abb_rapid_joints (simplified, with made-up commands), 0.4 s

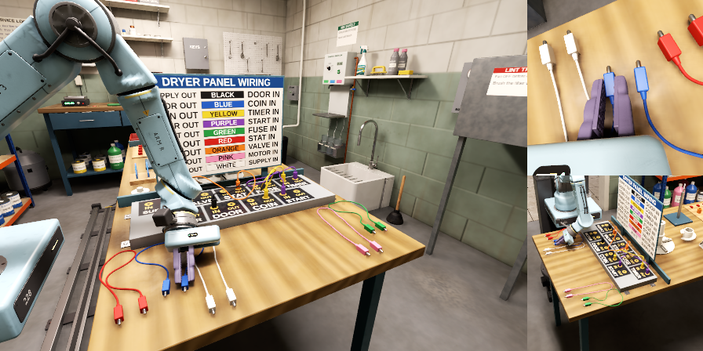R joints 8 45 6 121 -95 71 -35, 462 -177 17, -14 -79 -60, -99 17 0, 11. Torso joints 446. Base. Camera 445 -574 358, 40 85 -35, 91 -42 1
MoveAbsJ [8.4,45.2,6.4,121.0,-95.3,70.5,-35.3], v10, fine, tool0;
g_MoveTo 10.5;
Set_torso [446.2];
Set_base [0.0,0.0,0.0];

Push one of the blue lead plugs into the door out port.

MoveAbsJ [16.5,38.0,12.9,121.5,-87.1,63.8,-43.4], v100, fine, tool0;
g_MoveTo 0.0;
Set_base [0.0,0.2,0.0];
